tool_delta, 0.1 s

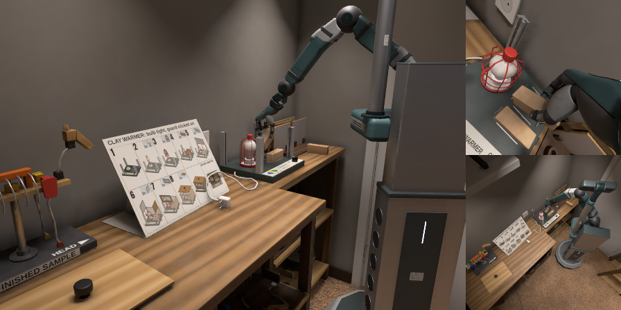R 149 332 1538, 11 99 -3, -89 12 45, 19, tips 16 20 124, 15 65 125, 6 45 63. Base. Camera 471, 0 27 96, 100 0 0

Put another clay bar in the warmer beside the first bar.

R499514520499500500485t501516497i502484495m500500500 B500500500
